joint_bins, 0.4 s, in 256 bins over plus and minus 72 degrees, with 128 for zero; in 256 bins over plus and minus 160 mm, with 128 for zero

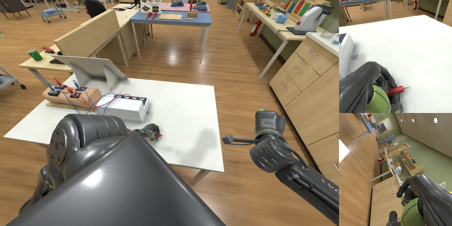R joints 65 27 -83 121 -1 -86 55, 509 -24 251, 60 -17 -78, 75 46 48, 18, tips 17 24 107, 17 70 107, 6 44 74, -10 41 65, -21 39 60. L joints -46 13 21 123 31 -35 36, 264 335 0, 33 -41 -85, -77 -64 1, 1, tips 18 -34 106, 18 -57 108, 6 -44 66, -10 -40 59, -21 -40 53. Torso joints 469. Base. Head 45 52. Camera 74 54 651, 43 44 -79, 71 -71 0

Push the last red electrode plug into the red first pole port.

128 128 128 128 128 128 128 49 128 128 128 128 128 128 128 128 128 128 128 128 128 128 128 126 126 132 139 115 110 136 0 128 128 128 128 128 128 128 127 127 127 127 127 128 127 127 128 128 128 128 128 128
